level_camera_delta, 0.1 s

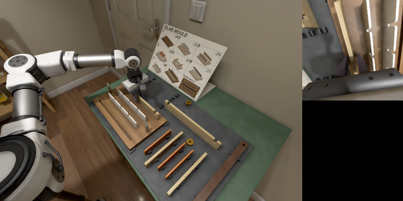R -88 527 501, 0 100 0, -77 0 -64, 26. Base. Camera 596, -3 74 67, 100 4 0

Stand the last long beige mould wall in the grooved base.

R502482499
